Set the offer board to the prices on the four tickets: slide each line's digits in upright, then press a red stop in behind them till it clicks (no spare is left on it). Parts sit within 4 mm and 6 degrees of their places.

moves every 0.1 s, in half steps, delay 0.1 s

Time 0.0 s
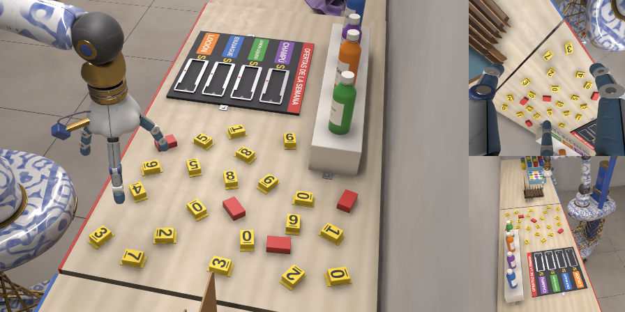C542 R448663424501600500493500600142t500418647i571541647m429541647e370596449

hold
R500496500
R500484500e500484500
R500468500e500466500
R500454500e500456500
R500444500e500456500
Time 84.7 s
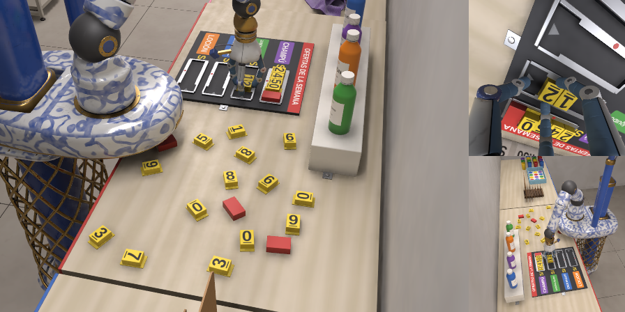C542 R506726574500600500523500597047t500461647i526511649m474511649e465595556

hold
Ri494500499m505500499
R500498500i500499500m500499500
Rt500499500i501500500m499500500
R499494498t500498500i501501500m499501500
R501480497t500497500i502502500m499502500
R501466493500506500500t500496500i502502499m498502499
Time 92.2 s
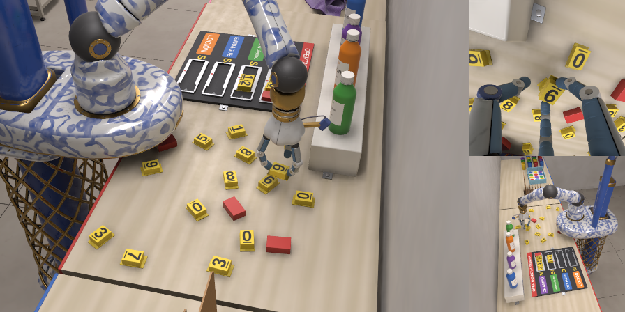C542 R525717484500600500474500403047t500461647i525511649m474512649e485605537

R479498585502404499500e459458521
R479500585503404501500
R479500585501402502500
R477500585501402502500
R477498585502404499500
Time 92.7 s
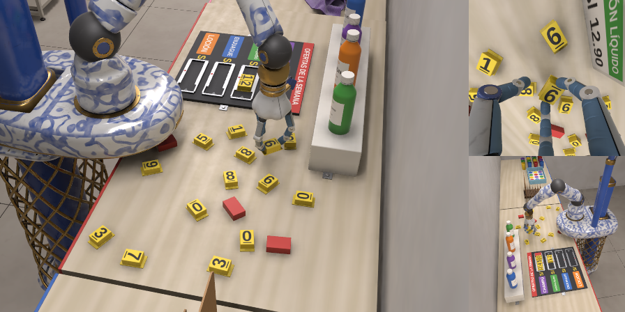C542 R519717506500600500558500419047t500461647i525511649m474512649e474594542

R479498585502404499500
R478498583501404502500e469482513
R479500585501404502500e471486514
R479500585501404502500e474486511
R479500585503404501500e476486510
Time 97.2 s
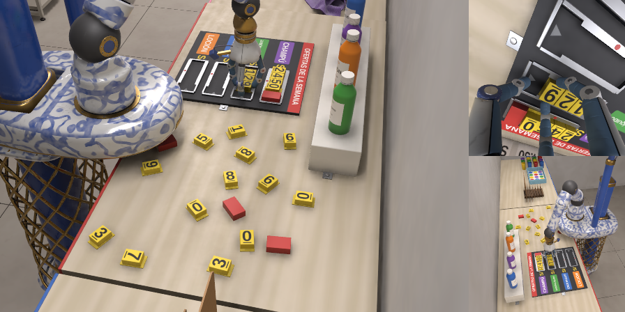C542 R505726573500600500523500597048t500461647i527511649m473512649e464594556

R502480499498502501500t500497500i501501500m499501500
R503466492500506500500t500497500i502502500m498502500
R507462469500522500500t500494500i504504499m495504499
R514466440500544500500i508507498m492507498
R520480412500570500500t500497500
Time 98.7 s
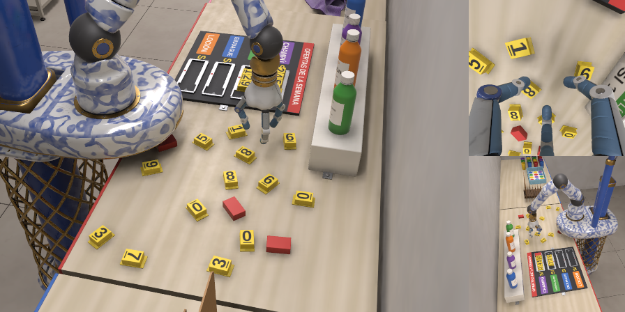C542 R517717506499600501583501445062t500461647i534519647m467519647e475593536

R543500389497596499500e554546480
R551500392498598501500e559556475
R559500397498598501500e558564474
R566500410497596499500e555566471
R568502424497588499500e549566471
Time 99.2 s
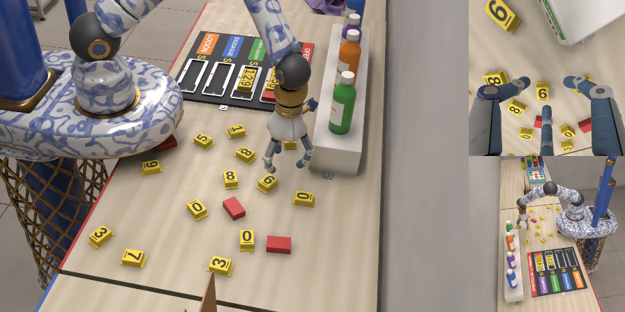C542 R531717478499600500510501400061t500461647i534519647m467519647e490608530

R555510445499568498500e538556476
R537516465499546498500
R521514483499524498500
R509508496499510498500
R503502501
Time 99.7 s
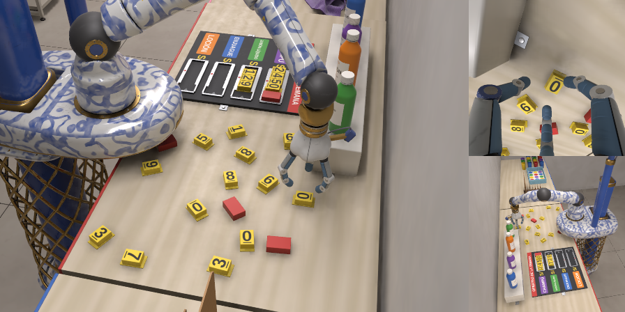C542 R540720470499600501472500404061t500461647i534519647m467519647e496618525

hold
R500500500
hold
R499502498500498500500
R498514494500490500500
R494528492500484500500
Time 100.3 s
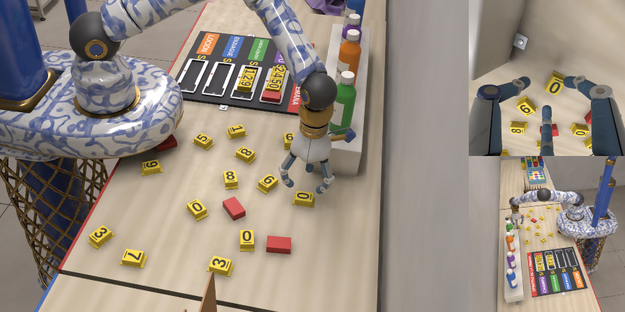C542 R540721469500600500474500403061t500461647i534519647m467519647e496618525

R495534493500488500500
R499534498
R500524500
R500512500
R500504500
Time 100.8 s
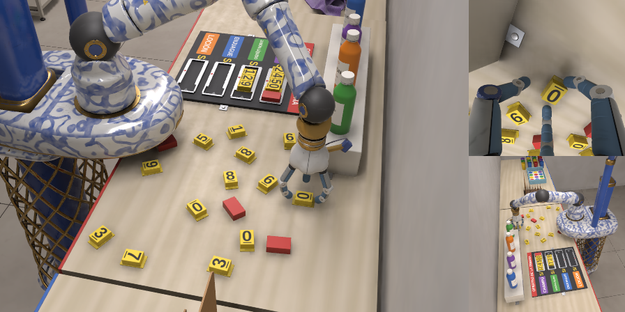C542 R539728469500600500480500402061t500461647i534519647m467519647e498622523

hold
R500500500
hold
Ri491495500m509495500
Ri492495501m508495501
Ri491495501m508495501
Ri491495500m509495500
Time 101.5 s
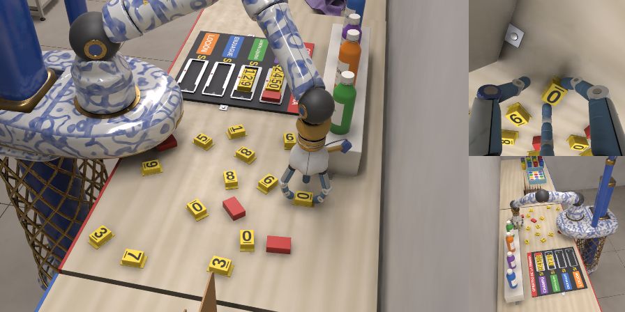C542 R539729469500600500479500402052t500461647i528516648m473515647e498622523

Ri490495499m509495500
Ri488495498m511496499
Rm512497498
hold
hold
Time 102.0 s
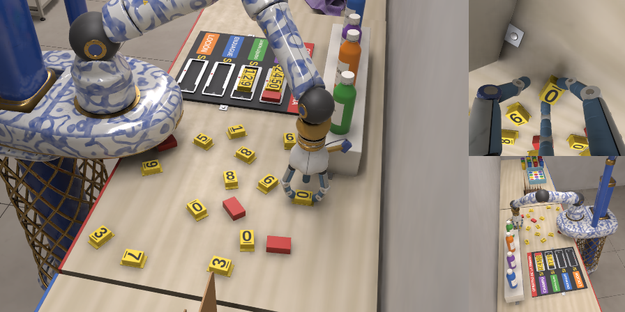C542 R539728468500600500479500402048t500461647i526512649m475512649e498622523

hold
R497484503500498500500
R490466508500492500500
R474450520500476500500
R454448536500456500500
R439464556500434500500e452428535
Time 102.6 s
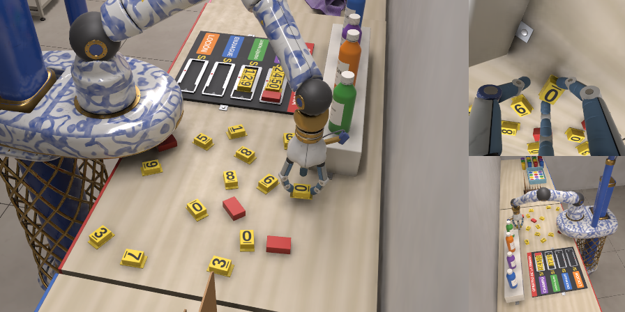C542 R536721471500600500491500400048t500461647i526512649m475512649e493612526

R431482574500416500500e447432535
R434494586501406502500e445436529
R441498592501404502500e445442523
R449500597501406502500e448450521
R458500602501406502500e451456523
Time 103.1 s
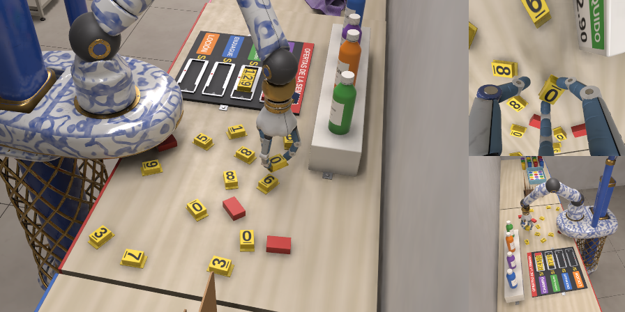C542 R519717492501600500563499423048t500461647i526512649m475512650e478595533

R468500604501406502500e455466521
R475500606501406502500e459474521
R479498606501406502500e464480522
R482498607501406502500e469484524
R485500606503406501500e473490524
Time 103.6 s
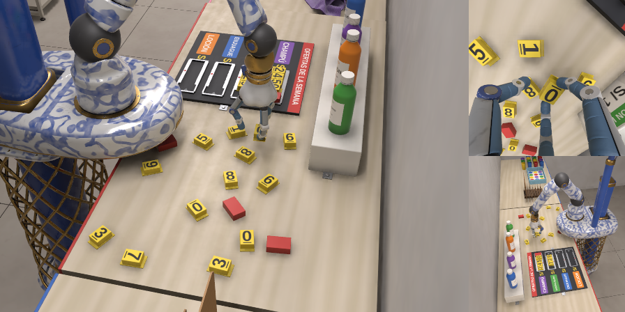C542 R512717519500600499600500498047t500461647i526512649m475512650e467588540

R488500607503406501500e477494523
R488500607503408501500
R485500606500408500500
R484500602500412500500
R481498595503418501500
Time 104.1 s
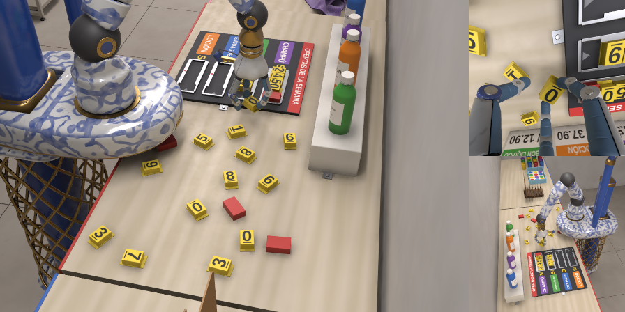C542 R508717547500600499567501574047t500461647i526512649m475512650e462587546

R482498577503434501500
R484500556502448499500
R489506535500466500500
R493510520501482502500
R497510508
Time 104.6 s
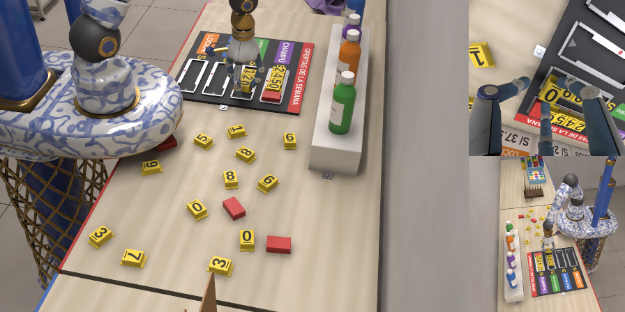C542 R503718563500600499524501597047t500461647i526512649m475512649e461588549

R499506503502498499500
R500504500
hold
hold
hold
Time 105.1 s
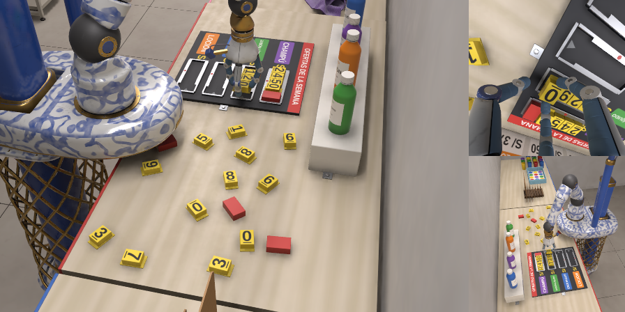C542 R503720564500600500523500597047t500461647i526512649m475512649e461589549

R499506498500502500500
R502512499
R502518499500502500500
R502520499
R499520498
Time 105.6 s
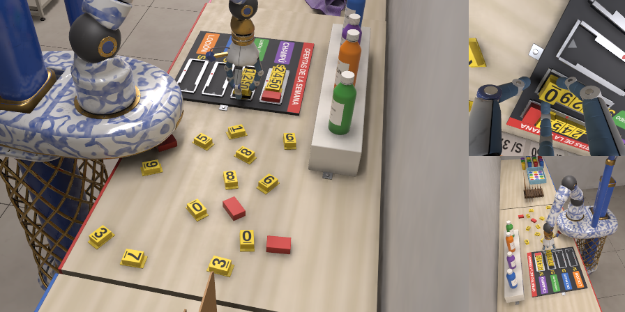C542 R504723564500600500524500597047t500461647i526512649m475512650e464591550

R500516500
R500510500
R500506500
hold
hold
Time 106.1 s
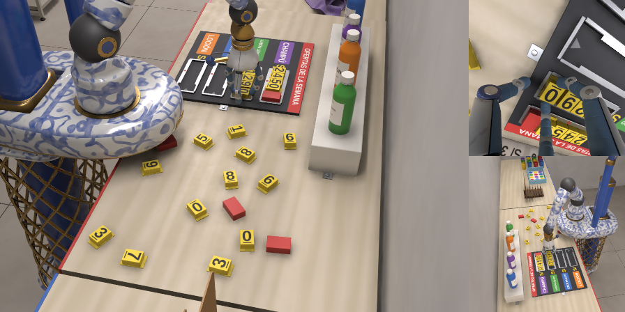C542 R504726564500600500524500597047t500461647i526512649m475512649e465592551

R500500506
R504500514e496506517
R506500526
R509500533
R509500531
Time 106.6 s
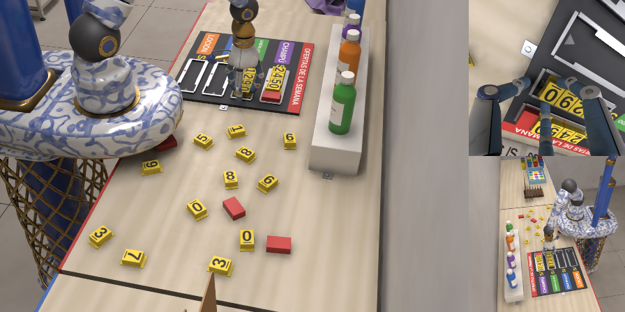C542 R505726569500600500524500597047t500461647i526511649m475511649e464594555

R506500526
R504500516
R501500508
R502500504
hold
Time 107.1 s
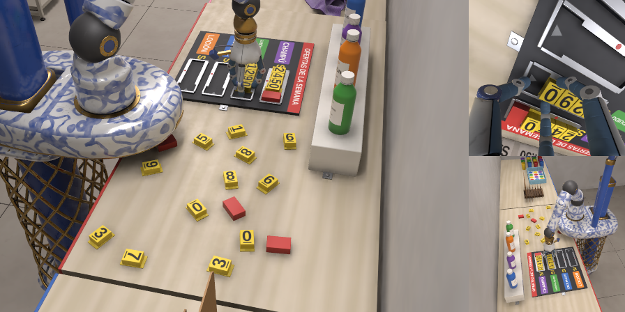C542 R506726573500600500524500597047t500461647i526511649m475511649e464595557

hold
hold
Ri494499499m506499499
R500498500i499500500m501500500
Rt500499500i501501500m499501500
R500494500t500498500i501501500m499501500
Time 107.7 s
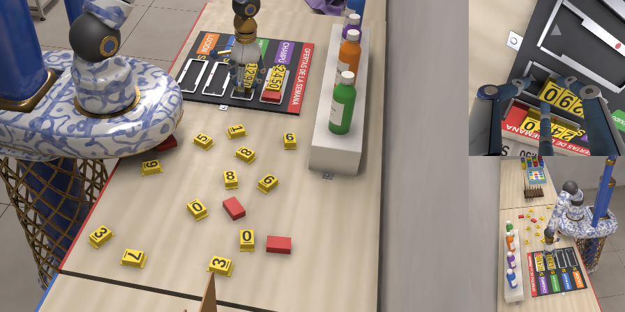C542 R506725573500600500524500597048t500461647i528511650m474511650e464594557

R499480498t500497500i502502499m498502499
R501466491500504500500t500496500i502502499m498502499
R504462464498520501500t500492500i507506498m492506498
R508468432498538501500t500487500i513510498m486511498
R511482400500560500500t500491500i510509498m488509498
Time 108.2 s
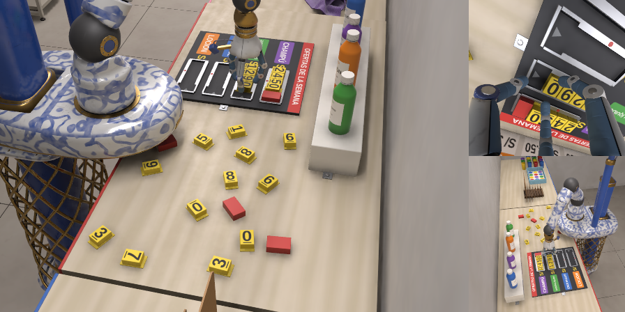C542 R506719568500600500533500594061t500454647i532515648m470515648e461589552

R513494380500576500500t500497500i506506499m493506499
R514498373500582500500t500502499i501503499
R514500371498584501500t500504500m500501500e520498466
R515500370498584501500t500504500e524502469
R515500370498584501500t500504500e527506465
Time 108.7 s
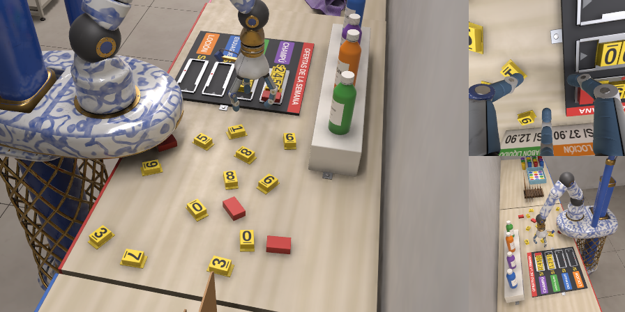C542 R510717536500600500586500551078t500451647i539523647m460523647e466587541

R515500370500584500500t500504500e530510462
R514500371498584501500e534514462
R514500371498584501500e539518462
R515500370498582501500e541524463
R515500370497582499500e542530461
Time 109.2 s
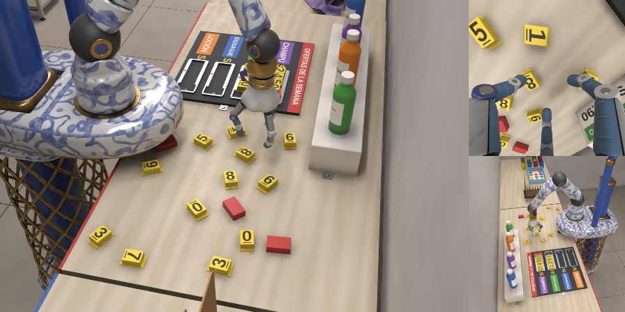C542 R514717502499600501597501477075t500455647i539523646m461523647e475592530

R515500370497584499500e543534458
R515500370497584499500e546540455
R515500370498584501500e547546452
R515500370500582500500e545552447
R514500371499582498500
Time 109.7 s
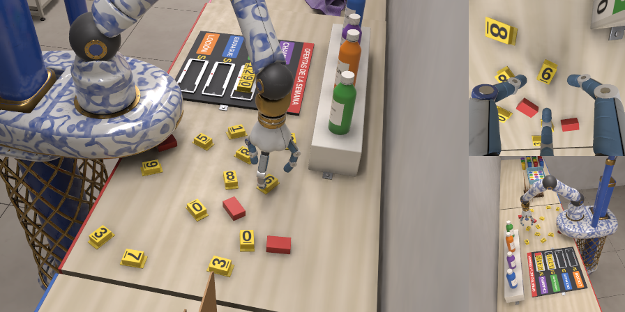C542 R519717468499600501554501416075t500455647i539523646m461523647e488603518

R514500377497580499500
R512500389497576499500
R510508416498558501500
R507516443499540498500
R504514472499520498500
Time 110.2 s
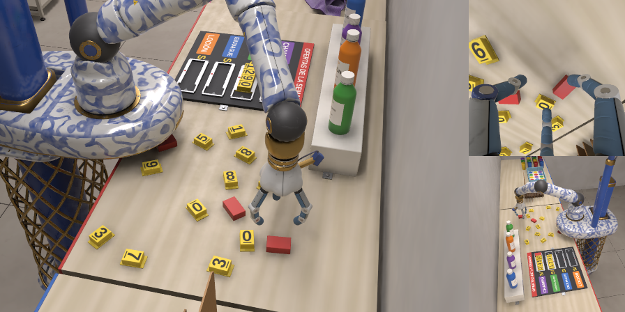C542 R522718440499600501493501400075t500455647i539523646m461523647e495616503

R501508491497508499500
R502502499
hold
hold
hold
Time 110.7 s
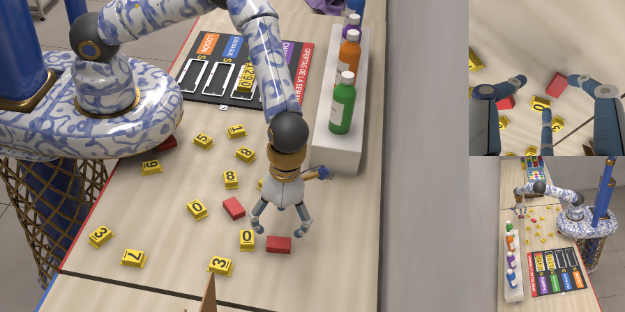C542 R522720437500600500487500401075t500455647i539523646m461523647e495617502

R499514492500498500500
R498528486
R497536488
R498534496e510524492
R498524501e507518497
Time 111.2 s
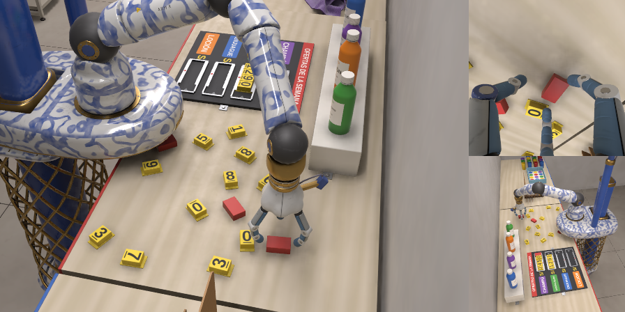C542 R522727435500600500487500401075t500455647i539523646m461523647e497622500

R500512500e504508498
R500504500e502502499
hold
hold
hold
Ri492495500m508495500
